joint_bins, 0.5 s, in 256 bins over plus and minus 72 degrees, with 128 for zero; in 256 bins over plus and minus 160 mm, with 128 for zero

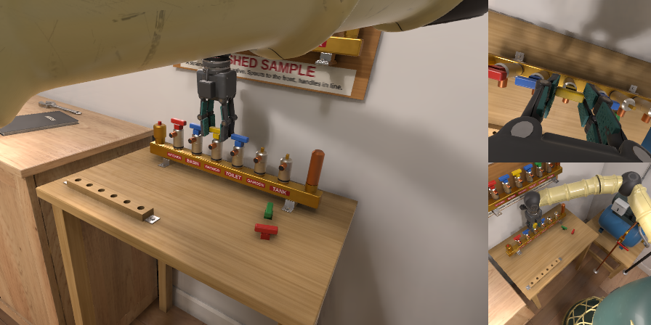R joints 102 12 77 89 96 77 -120, 763 156 901, 12 3 -99, 27 -96 1, 45. Torso joints 560. Camera 283 -379 1131, 68 61 -40, 70 -71 9

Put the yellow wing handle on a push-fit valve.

127 128 128 128 128 128 128 136 128
